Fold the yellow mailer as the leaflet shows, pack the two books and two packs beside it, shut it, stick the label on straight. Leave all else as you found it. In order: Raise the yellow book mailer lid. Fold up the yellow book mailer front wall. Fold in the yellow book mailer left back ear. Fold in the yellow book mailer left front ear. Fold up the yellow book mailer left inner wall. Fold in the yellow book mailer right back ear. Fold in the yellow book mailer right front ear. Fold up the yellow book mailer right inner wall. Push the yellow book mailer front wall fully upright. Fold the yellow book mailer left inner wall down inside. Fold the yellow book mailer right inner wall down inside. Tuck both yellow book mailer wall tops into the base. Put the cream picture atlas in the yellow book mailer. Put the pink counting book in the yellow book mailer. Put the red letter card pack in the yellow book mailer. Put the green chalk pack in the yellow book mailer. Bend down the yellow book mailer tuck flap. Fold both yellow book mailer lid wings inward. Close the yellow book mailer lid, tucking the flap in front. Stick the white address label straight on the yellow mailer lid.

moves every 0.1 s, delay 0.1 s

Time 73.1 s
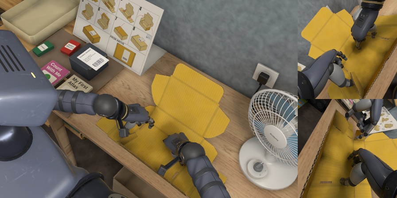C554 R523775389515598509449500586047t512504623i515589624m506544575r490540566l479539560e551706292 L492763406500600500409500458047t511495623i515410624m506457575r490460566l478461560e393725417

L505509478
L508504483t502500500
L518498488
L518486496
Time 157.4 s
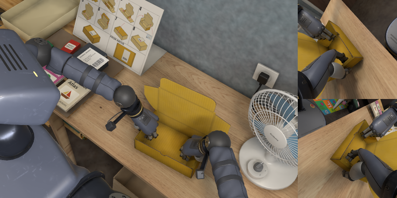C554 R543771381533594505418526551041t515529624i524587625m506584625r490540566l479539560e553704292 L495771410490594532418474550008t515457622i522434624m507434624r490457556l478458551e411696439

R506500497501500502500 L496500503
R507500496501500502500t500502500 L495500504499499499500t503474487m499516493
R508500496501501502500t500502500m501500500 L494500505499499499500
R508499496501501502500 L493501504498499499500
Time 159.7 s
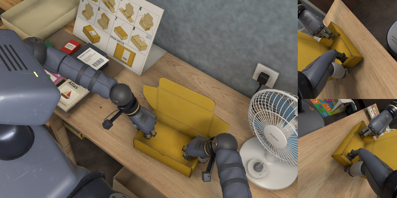C554 R545769380529595509416521550028t516545623i524589625m507587625r490542564l478539558e553703290 L493770411493595529417479551006t515456623i524435624m506435624r490456556l478458551e407696439

Rt500505499i499495501m500496500r500499499l501500499
Rt500506498m500495500l500500498
R503504498499501499500t500507497i500494500m499494499 Lt503477488i498516494m499515493
R503506498498501497500t501508497r500500499l500501499 L497502503500499501500t503479490i498515495m499514494
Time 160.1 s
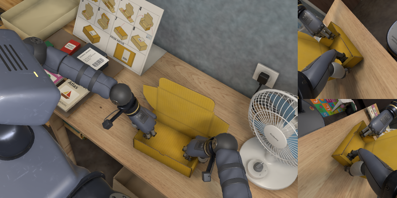C554 R545769380529595508416521550025t516547623i523588626m507585625r490542562l479539557e553703290 L493770411493595529417479551006t515456623i524435624m506435624r490456556l478458551e407696439

R503506497498501499500t501509497i500495500m500495500l500501499 L497503503501499502500t503480491i498514495m499513494
R504504497500501503500t501510496i500495500m500495500r500499499 L496504503501499502500t503482492
R504503497502500506500t501512496i500494500m500494500r500499499l501500499 Lm499512494
R504502497503499506500t501513495i500494500m500493499 Lt502483493i498513496m499512495
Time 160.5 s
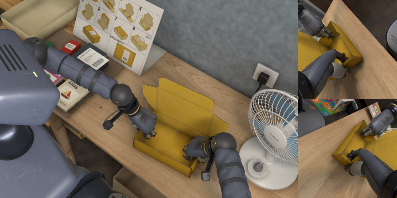C554 R545769380529595508416522550020t516548622i524585626m506582625r490542561l478540555e553703290 L493770411492595530417477550006t515456623i523434624m506435624r490456556l478458551e408696439

R504502497502499506500t501514495i499494500m500493499r500499498l500500499 L496502503499500500500
R503501497502500507500t501514494i499493499m500493498r500500498l500500499 L496501503499500499500
R503501498502500506500t501515494i499493499m500493498l500501498 L497501503499500499500i499513496
Rt501516493i500493499m500492498r500500498 L497501503m500511495
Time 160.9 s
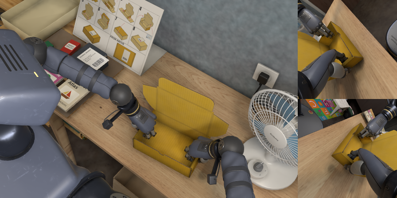C554 R546769380521597513414512549013t516552622i523581626m506579625r490543560l478540554e553703288 L493770411493595529417478551006t514456623i522434624m506435624r490456556l478458551e407696439

Rt501516493m500492499 Lm500512495
Rt501517492i500493499m500492498
R501502499t501518491i500492499m500490498l500500499
Rt501519490i500492499r500500498
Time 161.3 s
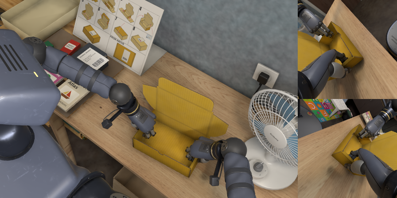C554 R546769380519597514413510549006t516554622i523576625m506575624r490543559l478541553e553703288 L493770411493595529417479551006t514456623i522435624m506435624r490456556l478458551e406696439

Rt501518491 Lt503484493i499512496m499510496
R501504499t500514493i499495499m499493498l500501499 L497502502498500496500t502487495i500510497m500509497
R502507499499501500500t500512495i499497500m499494499 L496503503495501493500t502489496i500508498m500508497
R502509499t499511495m500495499 L496505503495501494500t502490496i500507498m500507497
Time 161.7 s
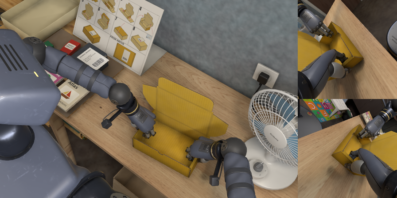C554 R546769380519597514413510549005t516554622i524575625m507574624r490544559l478541552e553703288 L493770412496596528416481551006t515457623i523435624m506436624r490456556l478458551e405696439

R502511499t499510495i500498500m500496499 L496507503496501496500i499506499m499506498
R502513499 L496509502i499505499m499505498
R502515498t501510495i500497499 L496511503498499499500
R503517498498501501500t501510496r500499498 L496513503t502489496i500504499m500504498
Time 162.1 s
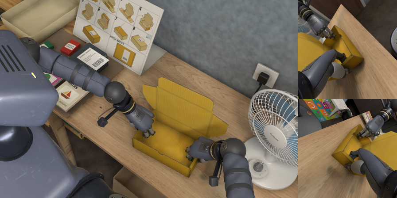C554 R546769380519597515413510549006t516553622i523575625m506573624r490544558l478542551e552703288 L493770411503597524417490554007t515458624i523435624m506436624r490456556l478458551e402696440

R503519498498501502500i500498500 L496515503t502487495i500503499m500503499
R503521498t500510496m500497500 L496517503498500501500
R504522497 L495519503
R504524497497501502500r500499499 L495520503498499501500m500502500
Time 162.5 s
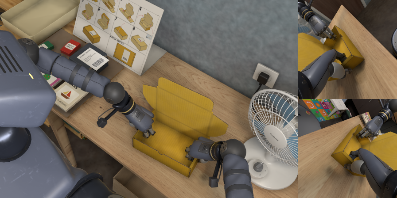C554 R545769380519597517413508549006t517551623i524573625m506572624r490544557l478542551e552704288 L493771411505597524417491555008t515459624i523436624m506437623r490456555l478458550e401696439

R504526496 L495522503i500502500
L494522503497499501500t501487495
hold
L494522504
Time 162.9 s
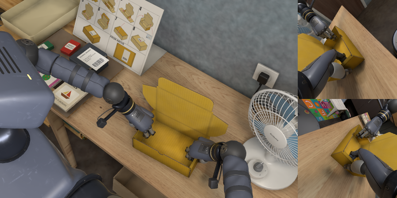C554 R545769381518596519413507549007t517550624i523573625m507571624r490544556l478542551e552705288 L494771411507597523417493555009t515461624i523436624m506438624r490456555l478458550e401697439

hold
hold
R505524496494501501500t500515493i499499499m500498499 L494520504499498504500t502483494i499503499m500503499
R505523496494501500500t502524488i499494499m499493498e500501504 L494518504500498505500t503474489i499507498m500507497l500501501
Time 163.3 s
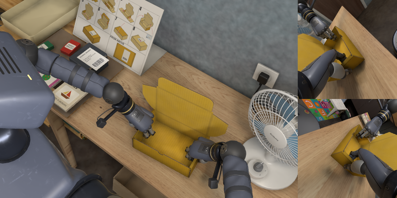C554 R545769381518596519413507549007t517550624i523573625m507571624r490544556l478542551e552705288 L494771411507597523417493555009t515461624i523436624m506438624r490456555l478458550e401697439

R505522496494502499500t502525487i499493499 L495517504500498505500t503473488i499508498
R505521496493502499500t502525487m499492498 L495515504499498505500t503473487i499508497m499508496
R505520496493502499500i500494499 L495514504499498504500m499507497
R505519496494502499500 L495512504500498504500
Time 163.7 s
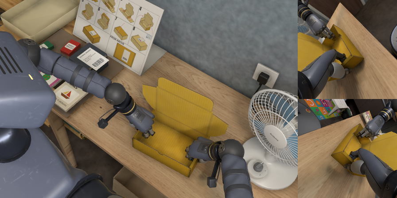C554 R545769381521596517414511549004t517552623i523571625m506570624r490544556l478542551e553703288 L493771411502596526417487554004t515458624i523438624m506439623r490456555l478459551e403697439

R505517496494502499500 L495510503500497504500
R505516495494502498500 L496509503500497504500t503475488l501499500
R505515495495502498500 L496507503500498504500
R505514496495502499500 L496506503500498504500
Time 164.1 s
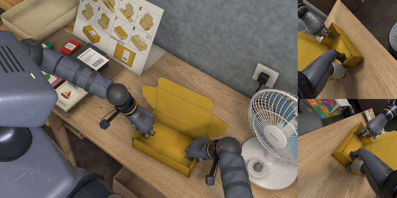C554 R545769381525596514414515550004t517552623i523572625m506571624r490544555l478542551e553703289 L493771412497596529416482552004t515457623i523437624m506438623r490456555l478458551e405697439

R505513496495502498500 L496504503501498504500
R505512496495502498500 L496503503501498504500t503478489i499511497m500511496
R505511495495502498500 L496502503499499501500
R505509496495502498500 L496501504497500497500
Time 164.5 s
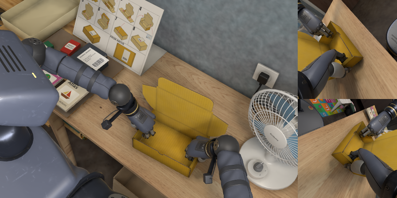C554 R545769380528595511415519550004t517553623i523573625m506572624r490544555l478542551e553702289 L492770412492595531417477550004t515455623i523435624m506436624r490456556l478458551e407696439

R505508496496502498500 L496500504496501496500
R505508496 L495499504496501495500
R505507496 L495499504495501495500
R505506496498501501500 L496499504495500495500
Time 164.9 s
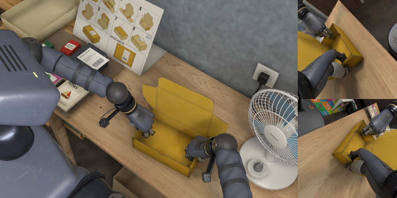C554 R546769380530595509416521551005t517554623i523574625m506573624r490544555l478542551e554702290 L492770412499596527417484553004t516455623i524435625m506436624r490456556l478458551e403696440

L496500504i498513495m499513494
hold
R505506496498501500500
hold
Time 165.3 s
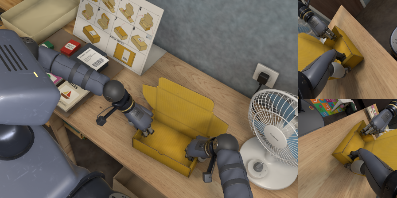C554 R546769380529595510416520550005t517554622i523574625m506573624r490544556l478542551e554702289 L492769412503597524417490554004t516455623i524436624m506437625r490456557l478458551e400696440

hold
R505508496500500505500t502521489 L497504503
R505509496503499509500t502520490m500491498 L498507503t502480491i498511497m500512495
R505511496502500507500 L498508502499499501500t502481492m500511495
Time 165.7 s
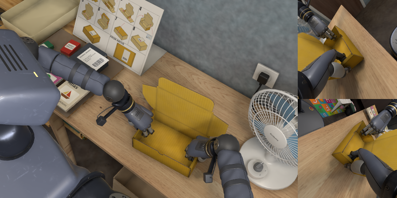C554 R545769380526596511415517550005t516553623i523574625m505572624r490544556l478542551e553702289 L492769412503597524417490554004t516455623i523436624m506437625r490456556l478458551e400696440

R505512496499501504500t502520490i500494499m500493498 L498508502
R505514496 L498510502499499500500e498501500
R506516495498501502500t501519491 L498512502t501481491i499509497
R506518495i499495499 L498514503t501481491m499509496
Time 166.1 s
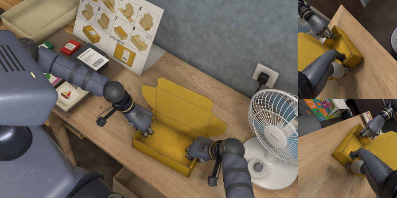C554 R545769380520597516413510549005t516552623i523572625m506571624r490545557l478542551e553703288 L492770412504597524417490554004t516456624i523437625m506438624r490456556l478458551e401696440

R506520495497501503500 L498517503499499500500t502480491i499508498m499508497
R506522495m500494498 L497519503i499507498
R506524495 L497521503498500501500
R506526495 L497523503
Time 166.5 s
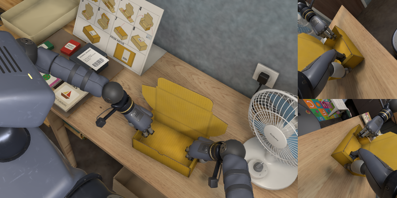C554 R545769381519597518413508549005t516552623i523572625m506571624r490545557l478542551e553703288 L493770412506597524416492554004t516457624i523438624m506438624r490456556l478458551e401696440

R506528495496501503500i500496499 L497525503498499502500
hold
L496525503
Lm500505497
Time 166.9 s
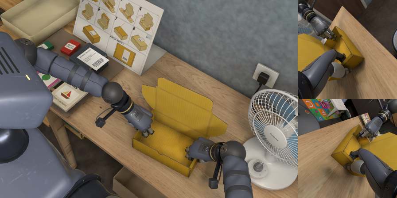C554 R545769381518596519413507549005t517551623i523571624m506570624r490545557l478542551e552704288 L493770411507597523417493555004t517458624i523439624m506440624r490456555l478458551e401697440

R506528495
hold
hold
R506525495t503530483i499491498m500490496 L496522503t503468483i499511496m499510495
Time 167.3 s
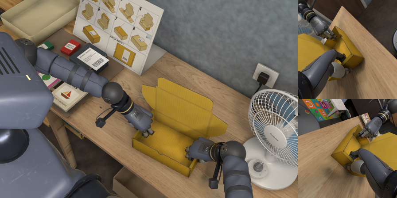C554 R545769381518596520413507549005t517551623i523571624m506570624r490545557l478542551e552704288 L493771411507597524417493555004t516458624i523439624m506440623r490456555l478458551e401697440

R506523495494502501500t504535478i499488497m500487495 L496519503t504463479i498514495m499513494
R506520495t504535478i499487497m500487495 L496516503498498503500t504463478
R506517495494502501500 L496514503499498503500
R506515495 L496511503499499503500
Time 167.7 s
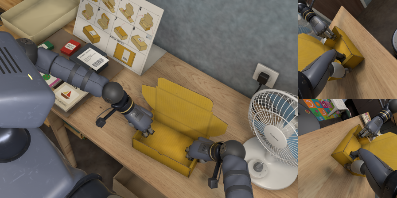C554 R545769381519596518413508549003t517552623i523571624m506570624r490545557l478542551e553704287 L493770412506597523417492555003t516457624i522439624m505440623r490456555l478458551e401697440

R506513495495502501500 L496509503499499503500
R507510495 L496507503i499515494m500514493
R507509495496502501500 L496505503
R507511495 L496507503
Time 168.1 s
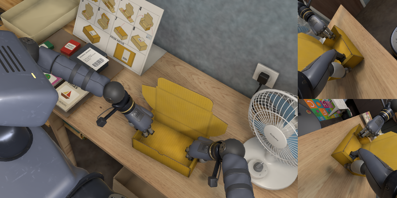C554 R545769380520597516413509549003t517553623i523572625m506571624r490545557l478542551e553703288 L492770412504597524417490555003t516456623i523438624m505439624r490456555l478458551e401696440

R507513495 L496509503
R507515495 L496511503
R507517495497501502500 L496514503498499501500
R507519495497501503500 L496516503
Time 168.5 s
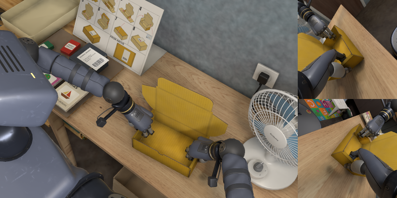C554 R545769380520596517413510549003t517553623i523572625m506571624r490545557l478542551e553703288 L493770412505597524417490554003t516456624i523438624m506439624r490456556l478458551e401696440

R507521495 L495518504498499501500
R507524495 L495520504
R507526495 L495522504497499502500
R507528494495502503500 L495524504
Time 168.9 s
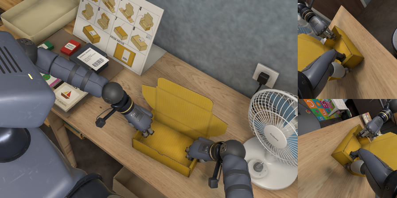C554 R545769381519596519413508548003t517553623i523571625m506570624r490545557l478542551e552704288 L493770412507597525417492555003t517457624i523438624m506439624r490456556l478458551e400697439

R507530494 L495526504497498502500
hold
hold
L495526504497499503500
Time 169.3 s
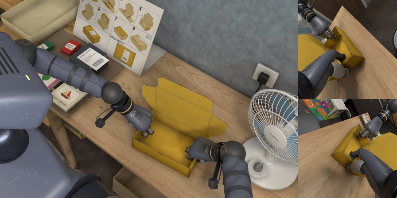C554 R545769381519596520413507549003t517552623i523571625m506570624r490545557l478542551e552704288 L493771412508597524417493555003t517458624i523439624m506440623r490456555l478458551e400697439

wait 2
R505527495t503527485i499490498m499490497r500499499 L495523503t503471485i498510496m499510495
R503524496t501510496i500497499m500496499r500499500 L496520503498498504500t501490496i499504499m500503499
R501521497t500499500i500501500m500501500r500500501 L497517502t500501500i500499500m500499500r500500501
R500518498494501501500t500499500i500503500m500502500r500500501 L498514502t500502500i501498500m500498500r500500501
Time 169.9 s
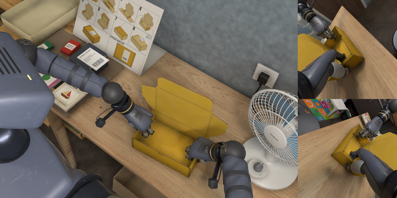C554 R545769381519596519413507549004t517551623i523571625m506570624r490545557l478542551e552704288 L493771412507597524417492555004t517458624i523439624m506440623r490456555l478458551e401697439

R498515499t500499499m500503500r500500501 L498511501498499503500t500502500i501497500m500497500
R497511500495501500500 L499507501i500498500
R496508501i500499500m500499500 L499504500499499502500
R495505501t501503499i500496500m500497500 L500501500i500502500m500502500
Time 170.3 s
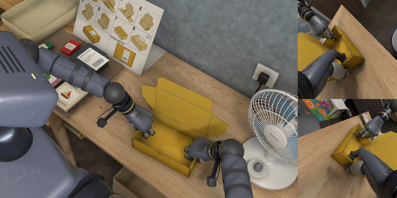C554 R544770381519597516414509549012t516547624i523574625m506573624r490544556l478542551e552704288 L493771411504597523416491554010t516462624i524436624m506437623r490456554l478458551e401697440

R494501502497500500500i500495500m500495500 L501498500500499502500i500504500m500504500
R493498503t501505499i500494500m500494500r499501502 L502496499i500505500m500505500
R495498502t501506498i500494500m500493500 L502496499i500504499m500504499
Rt501507497i500493499m500494499r500501500 Lt500496498m500503499
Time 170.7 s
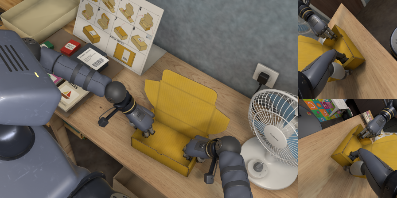C554 R542769381520597513414511549009t516545625i523569625m506568624r490545557l478542551e553704289 L493770411502597524416489553011t516465625i524438624m506439624r490456556l478458551e402697440

Rt501509497i500494499m500494499r500500499 Lt500494498i499502499
Rt501509497i500495500m500495499 Lt501492498
Rt502511496i499495499 Lt501491498
Rt502513495
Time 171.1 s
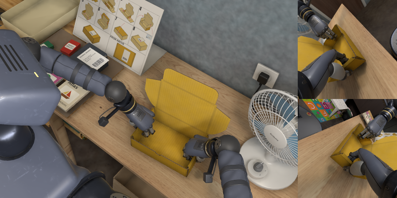C554 R542769381519597513414511549006t516544625i524565625m506564624r490545557l478542551e553704289 L493769411502597523416489553011t516466625i523440624m506441623r490456556l478458551e402696440

Rt502514494m500496498 Lt501491497
Rt502515494i499495499 Lt500490497i500501500
Rt502516494
Rt502518493m499495498 Lt501489497
